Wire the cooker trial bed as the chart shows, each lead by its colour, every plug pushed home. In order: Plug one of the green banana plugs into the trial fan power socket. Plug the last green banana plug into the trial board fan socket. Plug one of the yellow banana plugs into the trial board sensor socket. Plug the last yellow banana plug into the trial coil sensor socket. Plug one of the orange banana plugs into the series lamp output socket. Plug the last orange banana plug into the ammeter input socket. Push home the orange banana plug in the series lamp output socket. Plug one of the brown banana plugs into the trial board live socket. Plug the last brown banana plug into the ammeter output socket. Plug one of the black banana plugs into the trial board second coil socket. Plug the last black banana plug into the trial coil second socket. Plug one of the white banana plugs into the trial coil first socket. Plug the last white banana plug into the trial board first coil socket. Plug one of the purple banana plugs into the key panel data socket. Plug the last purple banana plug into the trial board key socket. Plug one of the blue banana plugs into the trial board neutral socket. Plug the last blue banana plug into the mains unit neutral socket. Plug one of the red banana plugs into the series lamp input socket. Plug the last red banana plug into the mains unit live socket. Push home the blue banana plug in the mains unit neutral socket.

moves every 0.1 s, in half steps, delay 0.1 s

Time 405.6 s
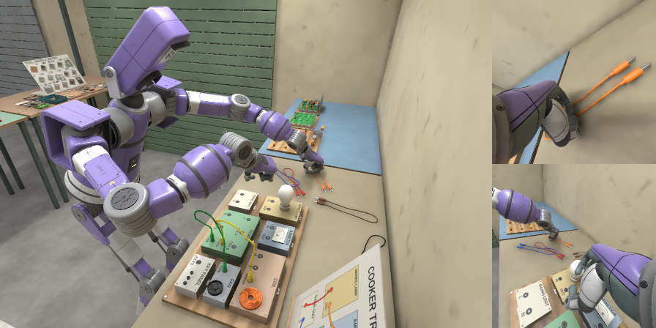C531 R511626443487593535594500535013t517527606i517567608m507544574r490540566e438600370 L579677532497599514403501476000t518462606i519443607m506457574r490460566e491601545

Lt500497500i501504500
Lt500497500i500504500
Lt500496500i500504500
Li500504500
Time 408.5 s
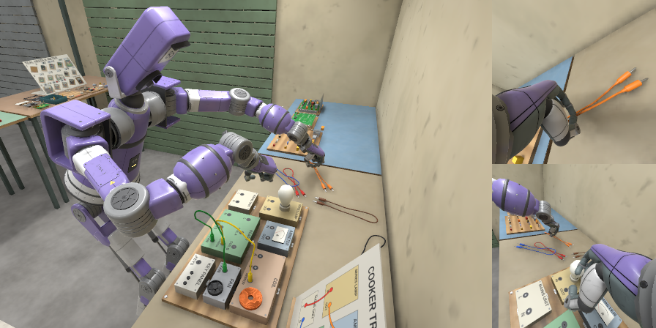C531 R511626443487593535594500535013t517527606i517567608m507544574r490540566e438600370 L579667532497599514403500478000t517460606i519447608m506455564r490457556e491595548

L497446497498514501500
L498436499498518499500
L498426499498520499500
L495418497498524501500e486464526
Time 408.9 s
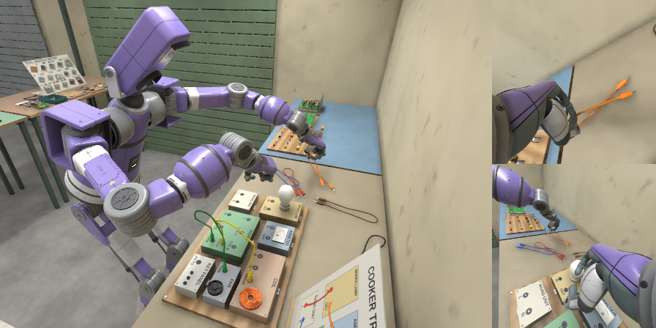C531 R511627443487593535594500535013t517527606i517567608m507544574r490540566e438600370 L578655531499599512401500488000t517460606i519447608m506455564r490457556e488590554

L497410497496528501500e484462525
L495406497496532501500e485468523
L495402497496536501500e486470518
L495406497496536501500
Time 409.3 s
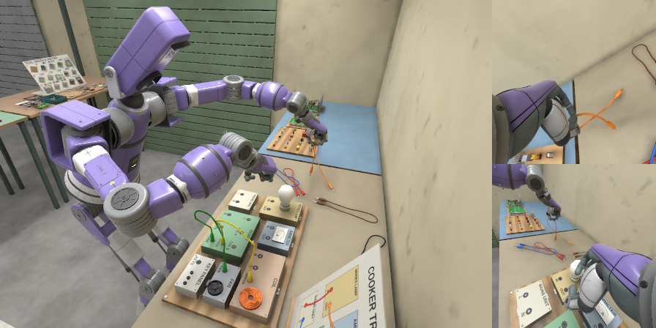C531 R511627443487593535594500535013t517527606i517567608m507544574r490540566e438600370 L578636530501599510400500509000t517460606i519447608m506455564r490457556e485582560

L495406497496536499500
L492408494496536499500
L489406490496536501500
L484408486496536501500
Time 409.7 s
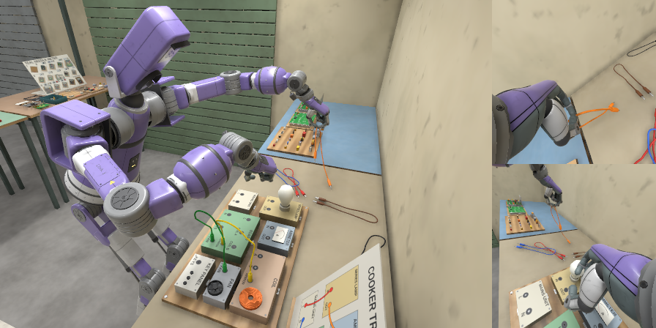C531 R511627443487593535594500535013t517527606i517567608m507544574r490540566e438599370 L576616529504600507406501535000t517460606i519447608m506455564r490457556e483577562

L479414483496536499500t501494497
L473416478498536499500t501495498e499468490
L468422471498534501500e499466488
L459424461496532501500
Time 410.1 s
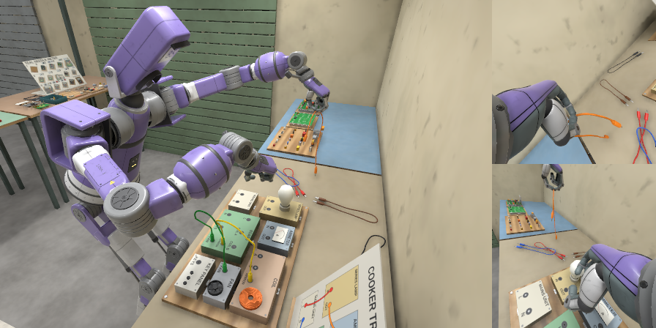C531 R511627443487593535594500535013t517527606i517567608m507544574r490540566e438599370 L572597526505600503419503559000t517460607i519447608m506455564r490457556e484571560

L454432458496532501500t501494497i501506497
L445438450496532501500t501495497i501505497
L440444444496532501500t501494497
L435450441496530501500
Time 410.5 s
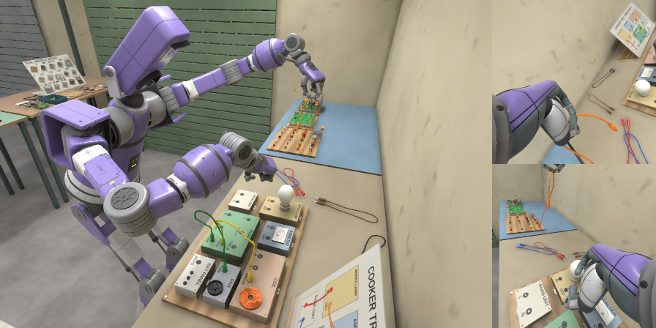C531 R511627443487593535594500535013t517527606i517567608m507544574r490540566e438599370 L560580515505600498438505578000t517460607i519447608m506455564r490457556e483566558

L431454436496532501500i501506496m500500499e494484500
L431462435496530501500t501493496i501507496e496486499
L426464431496532501500t501492495i502508495e497488497
L426468431496532501500t501491495
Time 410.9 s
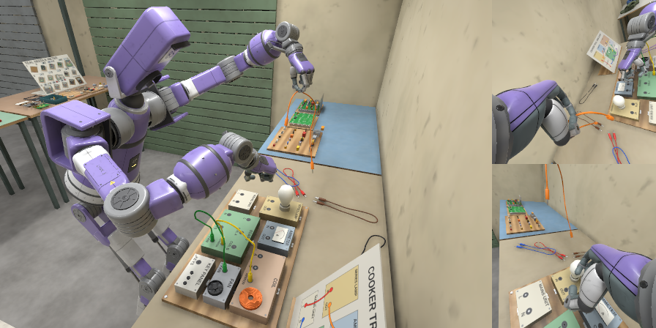C531 R511627443487593535594500535013t517527606i517567608m507544574r490540566e438600370 L547571502505600495456507589000t517460607i519447608m506455563r490457556e482563558

L425472429496532501500t501490494i502509494
L425474427496534501500
L425476427496534501500
L425478429496532501500e507488480
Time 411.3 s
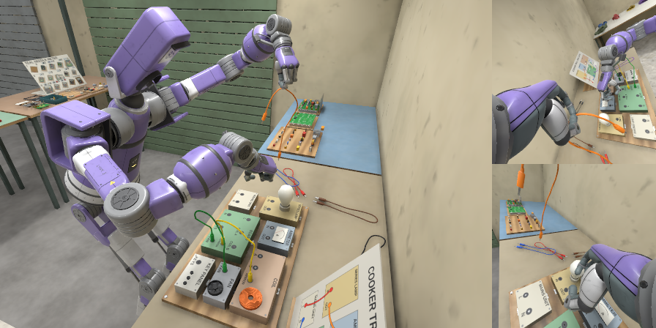C531 R511626443487593535594500535013t517527606i517567608m507544574r490540566e438600370 L528564485503600491482509598000t517460607i519447608m506455563r490457556e484561555

L428480430496532501500e508484475
L433482433496532501500e511488470
L438484440496528501500t501491495i502508495e511490470
L449486447496524501500t501494497i501506497
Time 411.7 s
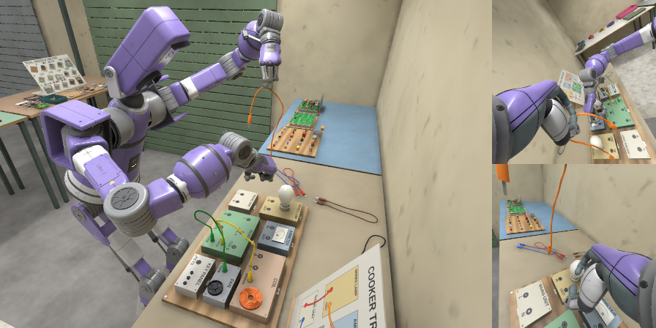C531 R511626443487593535594500535013t517527606i517567608m507544574r490540566e438600370 L512560470501599488506512599000t518460607i519447608m506455563r490457556e486558549

L455486456496522499500t500495497i500505497
L461490463496518501500
L467492469498514501500m500500501
L477496477498510501500
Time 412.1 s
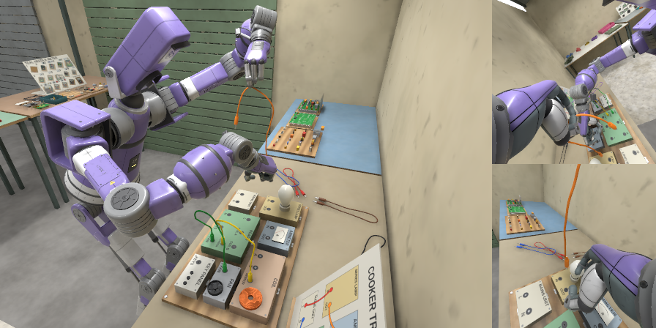C531 R511626443487593535594500535013t517527606i517567608m507544574r490540566e438600370 L503557462499599486520514597000t517460607i519447608m506455563r490457556e487557544

L486496485498508501500
L492498492
hold
hold
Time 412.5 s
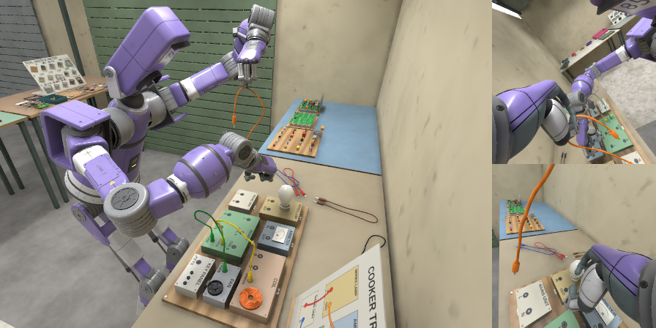C531 R511626443487593535594500535013t517527606i517567608m507544574r490540566e438600370 L500556458498599485526515596000t517460607i519447608m506455563r490457556e488556541

hold
hold
hold
hold
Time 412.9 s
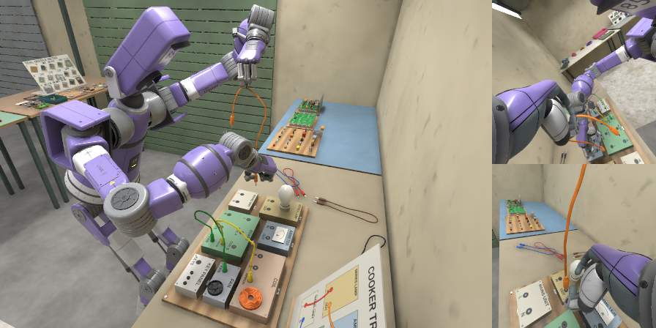C531 R511626443487593535594500535013t517527606i517567608m507544574r490540566e438600370 L500556458498599485525515596000t517460607i519447608m506455563r490457556e488557541

hold
hold
hold
hold
